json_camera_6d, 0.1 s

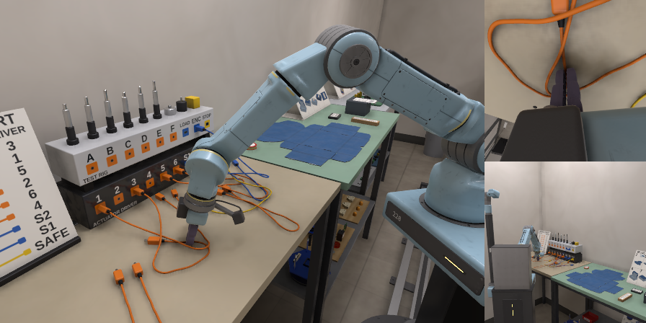R -118 174 706, -26 90 35, -16 -40 90, 3. Base. Camera 1325, 1 -91 -41
{"arm": {"position": [-0.118, 0.174, 0.706], "rotation": [-0.952, -0.180, -0.248, -0.159, -0.402, 0.902], "gripper": 0.003}, "base": [0.000, 0.000, 0.000]}

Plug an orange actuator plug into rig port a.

{"arm": {"position": [-0.112, 0.170, 0.708], "rotation": [-0.949, -0.173, -0.263, -0.176, -0.401, 0.899], "gripper": 0.001}, "base": [0.000, 0.000, 0.000]}
